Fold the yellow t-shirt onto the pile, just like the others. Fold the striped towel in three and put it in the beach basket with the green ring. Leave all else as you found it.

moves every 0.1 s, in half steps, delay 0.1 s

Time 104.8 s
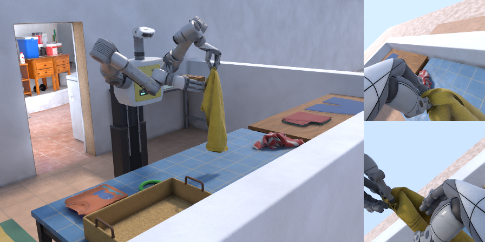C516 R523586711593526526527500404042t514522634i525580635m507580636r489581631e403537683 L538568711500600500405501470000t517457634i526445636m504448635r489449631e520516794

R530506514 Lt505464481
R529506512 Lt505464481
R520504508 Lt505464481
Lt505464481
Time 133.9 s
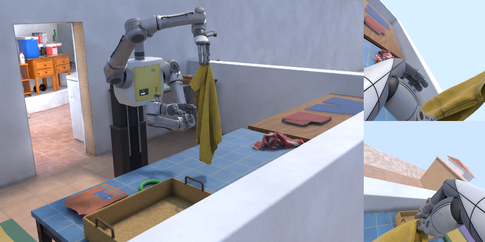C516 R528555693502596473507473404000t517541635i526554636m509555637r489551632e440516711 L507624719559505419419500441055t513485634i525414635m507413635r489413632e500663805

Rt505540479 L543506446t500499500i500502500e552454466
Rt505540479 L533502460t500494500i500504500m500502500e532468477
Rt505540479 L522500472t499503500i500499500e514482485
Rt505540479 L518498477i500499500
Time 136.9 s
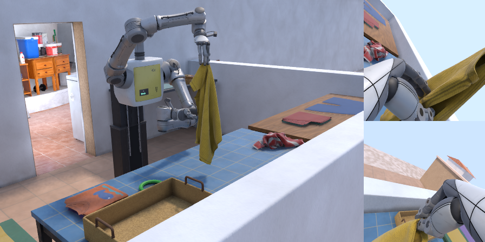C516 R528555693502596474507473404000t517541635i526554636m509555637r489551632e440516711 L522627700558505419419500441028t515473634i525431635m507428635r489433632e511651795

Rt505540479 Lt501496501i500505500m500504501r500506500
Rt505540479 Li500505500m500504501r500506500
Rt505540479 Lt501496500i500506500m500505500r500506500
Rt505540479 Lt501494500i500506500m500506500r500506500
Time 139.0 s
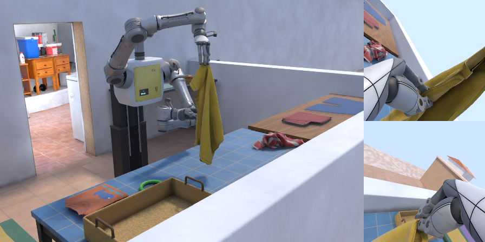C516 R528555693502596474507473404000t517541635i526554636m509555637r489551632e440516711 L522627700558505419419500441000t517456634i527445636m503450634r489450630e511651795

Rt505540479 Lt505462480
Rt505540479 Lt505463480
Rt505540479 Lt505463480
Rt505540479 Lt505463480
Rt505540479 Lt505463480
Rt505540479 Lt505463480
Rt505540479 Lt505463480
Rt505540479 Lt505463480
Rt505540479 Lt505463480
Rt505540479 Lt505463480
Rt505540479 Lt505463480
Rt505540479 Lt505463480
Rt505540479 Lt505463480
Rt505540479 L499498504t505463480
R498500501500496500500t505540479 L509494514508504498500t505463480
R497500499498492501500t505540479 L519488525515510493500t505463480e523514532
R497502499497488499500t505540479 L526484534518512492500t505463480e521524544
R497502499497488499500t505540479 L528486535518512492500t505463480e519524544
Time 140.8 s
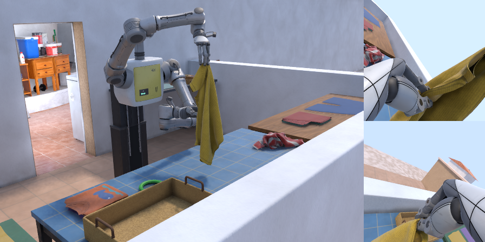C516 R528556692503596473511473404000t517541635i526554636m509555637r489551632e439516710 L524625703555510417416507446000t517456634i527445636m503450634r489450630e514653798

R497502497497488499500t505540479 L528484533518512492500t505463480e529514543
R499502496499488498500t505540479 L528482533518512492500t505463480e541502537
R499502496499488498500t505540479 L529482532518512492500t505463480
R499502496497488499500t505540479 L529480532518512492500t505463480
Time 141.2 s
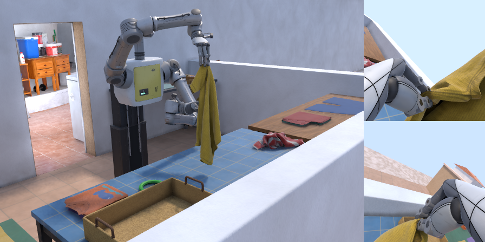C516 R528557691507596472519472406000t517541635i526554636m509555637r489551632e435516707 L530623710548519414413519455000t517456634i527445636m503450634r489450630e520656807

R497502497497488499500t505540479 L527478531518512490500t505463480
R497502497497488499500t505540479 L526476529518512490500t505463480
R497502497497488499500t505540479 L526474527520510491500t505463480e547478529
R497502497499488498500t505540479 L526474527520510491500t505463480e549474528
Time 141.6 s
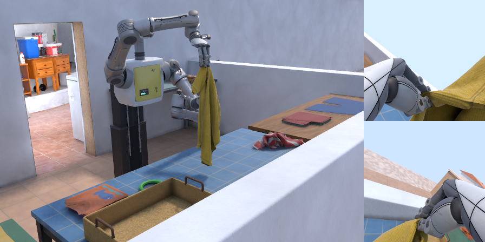C516 R528558690510595471527469409000t517541635i526554636m509555637r489551632e431517705 L536619716542529414411530467000t517456634i527445636m503450634r489450630e530654815

R496502495499488498500t505540479 L525474526518512492500t505463480
R496502495497488499500t505540479 L524474524518512492500t505463480
R497502497497488499500t505540479 L524472522520512491500t505463480
R497502497497488499500t505540479 L524472522520512491500t505463480
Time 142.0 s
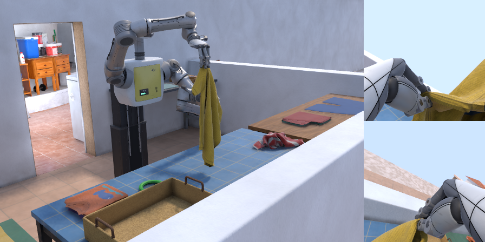C516 R528559688513595471535468412000t517541635i526554636m509555637r489551632e428518702 L542614721536539415410540480000t517456634i527445636m503450634r489450630e539649821

R496502495497488499500t505540479 L523470520518512492500t505463480e544464526
R496504495497488499500t505540479 L525468517518512492500t505463480e544460526
R496502495499488498500t505540479 L525468517520512491500t505463480e542458524
R496502495499488498500t505540479 L525468517520512491500t505463480e540458525
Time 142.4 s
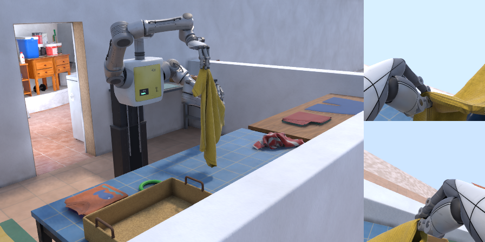C516 R527560687517594471542466416000t517541635i526554636m509555637r489551632e424519699 L547608725531549419412547495000t517456634i527445636m503450634r489450630e548642827

R496502495497488499500t505540479 L522468516519512494500t505463480e539456523
R496502495497488499500t505540479 L523466513519512494500t505463480
R497502497497488499500t505540479 L523464512520512491500t505463480
R496502495499488498500t505540479 L525464511520512491500t505463480
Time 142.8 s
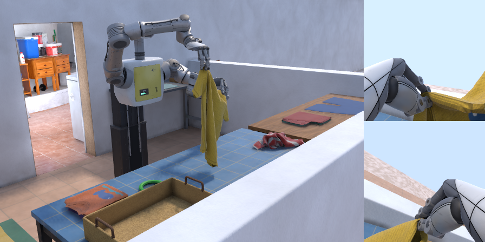C516 R527560685520594471550465421000t517541635i526554636m509555637r489551632e420521696 L553602728527559424415552510000t517456634i527445636m503450634r489450630e557632831

R496502495499488498500t505540479 L523464512518512492500t505463480
R496504495497488499500t505540479 L522462510518512492500t505463480
R494504496497488499500t505540479 L523462507518512492500t505463480
R496502495497488499500t505540479 L523462507520512491500t505463480e527442519
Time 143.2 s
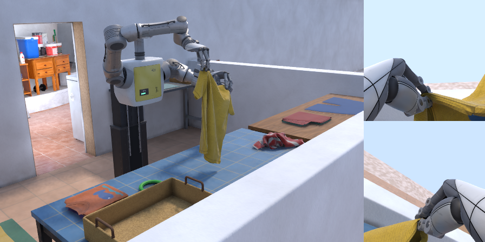C516 R527561684523593471555463425000t517541635i526554636m509555637r489551632e417523694 L557596729525567430419554523000t517456634i527445636m503450634r489450630e563622835

R496502495497488499500t505540479 L522460503520512491500t505463480e526438517
R496502495499488498500t505540479 L522458503518512492500t505463480e521440512
R496502495499488498500t505540479 L521460501518512492500t505463480e519442513
R496502495497488499500t505540479 L521458501518512492500t505463480e516442510
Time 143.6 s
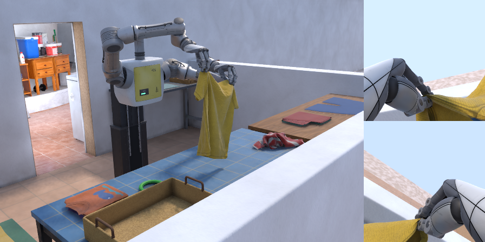C516 R527562683526592472561462431000t517541635i526554636m509555637r489551632e413525692 L563588730523575439425554538000t517456634i527445636m503450634r489450630e568609839

R496502493497488499500t505540479 L521458500520512491500t505463480
R496502493499488498500t505540479 L520456498520514491500t505463480
R496502495499488498500t505540479 L518456496518512492500t505463480
R496502495497488499500t505540479 L518454496518512492500t505463480
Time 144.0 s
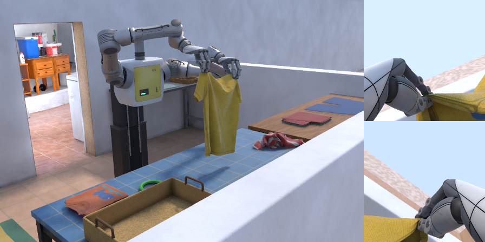C516 R527563681530592474568460438000t517541635i526554636m509555637r489551632e409527689 L568579730523583449434551555000t517456634i527445636m503450634r489450630e571596840

R496504495497488499500t505540479 L517454494518512492500t505463480
R496504495497488499500t505540479 L516452491518512492500t505463480
R496502495497486499500t505540479 L515452489520512491500t505463480
R496502495499488498500t505540479 L513454489518512492500t505463480
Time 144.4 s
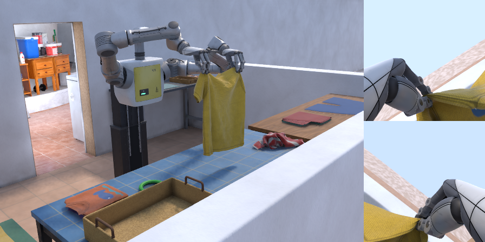C516 R527564679533591475573459445000t517541635i526554636m509555637r489551632e406530688 L572570728524588460442546567000t517456634i527445636m503450634r489450630e572584838

R495500497499492498500t505540479 L507468496511508496500t505463480
Rt505540479 L502484499t505463480
R499498503t505540479 L499494504499500498500t505463480
Rt505540479 L499498504499500498500t505463480
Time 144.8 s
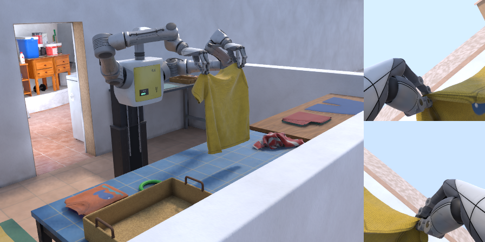C516 R527565679535591476575458449000t517541635i526554636m509555637r489551632e404532686 L574565727524591465447542573000t518456634i527445636m503450634r489450630e572577836

Rt505540479 Lt505463480
Rt505540479 Lt505463480
Rt505540479 Lt505463480
Rt505540479 Lt505463480
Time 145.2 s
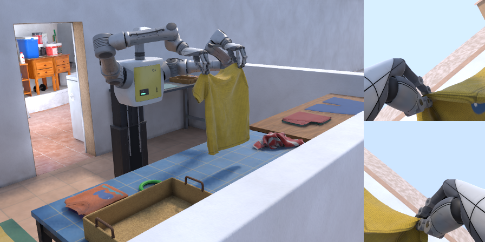C516 R527565679535591476575458449000t517541635i526554636m509555637r489551632e404532686 L574565727525590465447543573000t518456634i527445636m503450634r489450630e572577836

R497498503t505540479 Lt505463480
Rt505540479 Lt505463480
Rt505540479 Lt505463480
Rt505540479 Lt505463480
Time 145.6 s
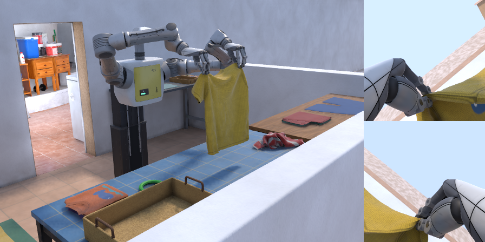C516 R527565679535591476575458449000t517541635i526554636m509555637r489551632e404532686 L574565727525590465447543573000t518456634i527445636m503450634r489450630e572577836

Rt505540479 Lt505463480
Rt505540479 Lt505463480
Rt505540479 Lt505463480
Rt505540479 Lt505463480
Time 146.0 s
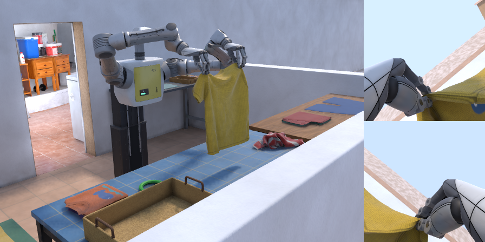C516 R527565679535591476575458449000t517541635i526554636m509555637r489551632e404532686 L574565727525590465447543573000t518456634i527445636m503450634r489450630e572577836

Rt505540479 Lt505463480
Rt505540479 Lt505463480
Rt505540479 Lt505463480
Rt505540479 Lt505463480
Rt505540479 Lt505463480
Rt505540479 Lt505463480
Rt505540479 Lt505463480
Rt505540479 Lt505463480
Rt505540479 Lt505463480
Rt505540479 Lt505463480
Rt505540479 Lt505463480
R510504491498500501500t505540479 L510504491501502497500t505463480
R532514471496500499500t505540479 L530514469504508492500t505463480
R548522453493500498500t505540479 L548522453503510489500t505463480
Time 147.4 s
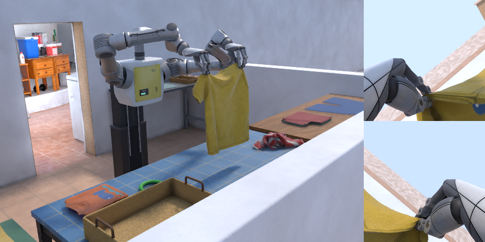C516 R528565678534591476575458449000t517541635i526554636m509555637r489551632e405532686 L575565726525590465448543574000t518456634i527445636m503450634r489450630e572577835

R554524447491502499500t505540479e552518498 L555526449502512487500t505463480e494510477
R553524449491502499500t505540479e555518501 L553524449504512486500t505463480
R550520452491500497500t505540479e555522501 L550520452502512487500t505463480
R548520453491500497500t505540479 L548520453502512487500t505464480
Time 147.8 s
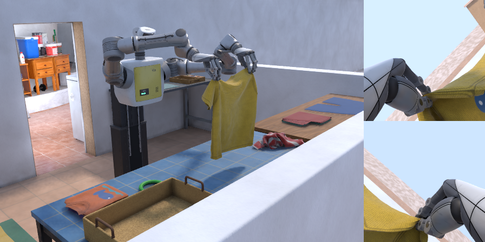C516 R540571665534589470575455451000t517541635i526554636m509555637r489551632e415535686 L588571714531589466459544580000t518456634i527445636m503450634r489450630e571579831

R549520450491502497500t505540479 L550520452502510487500t505464480
R545528456492502496500t505540479 L543526457501508489500t505464480
R533538466t505540479 L532536469t505464480
R522542478t505540479 L522542478499502496500t505464480
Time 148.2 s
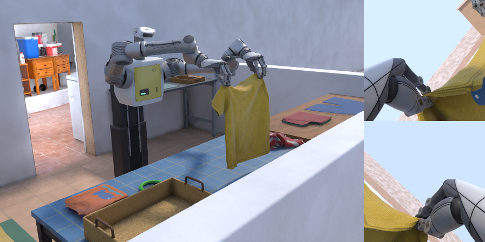C516 R551577655535587466574451453000t517541635i526554636m509555637r489551632e425541686 L598577704535587466468545583000t518456634i527445636m503450634r489450630e569581824

R518542484t505540479 L519544481t505464480
R517542482t505540479 L517544482t505464480
R519544481t505540479 L519544481t505464480
R508544491500500500500t505540479 L508544491t505464480
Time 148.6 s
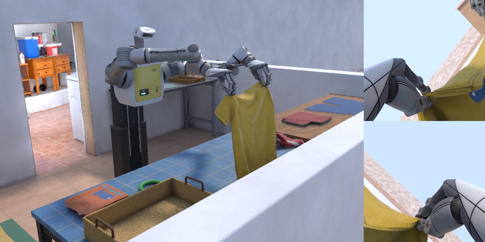C516 R555585651536587465573451453000t517541635i526554636m509555637r489551632e430547685 L603585700536587465469546583000t518456634i527445636m503450634r489450630e568586821

R487542513t505540479 L487544513t505464480
R471538528500500500500t505540479 L471538528500500500500t505464480e507526527
R465536535t505540479 L465536535t505464480e506528532
R465538535503502501500t505540479 L465538535501500502500t505464480
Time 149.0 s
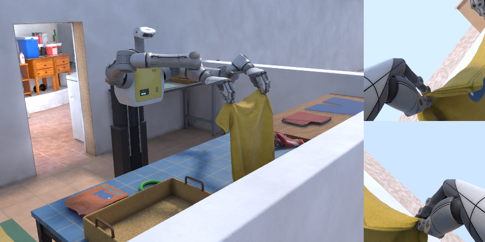C516 R553596652536587465573451453000t517541635i526554636m509555637r489551632e430550684 L601596702536587465468546583000t518456634i527445636m503450634r489450630e568592824

R466542532t505540479 L468542531t505464480
R468544529t505540479 L468544529t505464480
R465548535503500501500t505540479 L464548533t505464480
R462548538503502503500t505540479 L463548535t505464480
